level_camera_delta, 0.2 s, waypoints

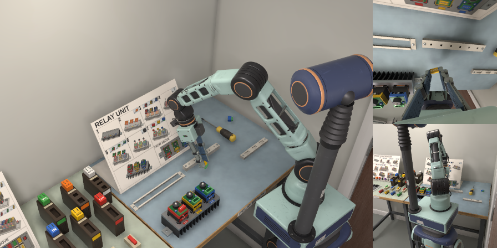R 112 1303 1293, 36 92 -17, 41 1 91, 25. Base. Camera 1382, 2 65 76, 100 -4 0

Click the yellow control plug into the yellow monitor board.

R470490490505468515492
